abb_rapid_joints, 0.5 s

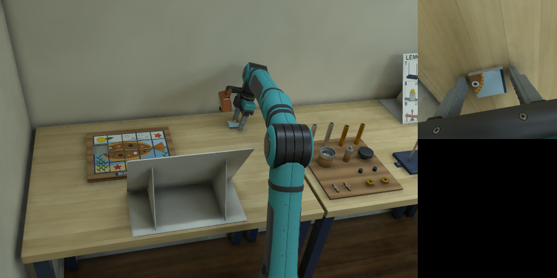R joints 0 22 81 11 78 -101, 866 41 16, -3 19 -98, -99 -16 0, 65. Base. Camera -539 313 1010, 79 -9 -61, -6 -100 7
MoveAbsJ [0.0,22.0,81.5,10.9,78.3,-101.4], vmax, fine, tool0;
g_MoveTo 64.7;
Set_base [0.0,0.0,0.0];

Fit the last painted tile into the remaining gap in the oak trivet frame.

MoveAbsJ [0.0,21.9,80.8,10.9,79.0,-101.2], vmax, fine, tool0;
g_MoveTo 39.7;
Set_base [0.0,-0.1,0.0];
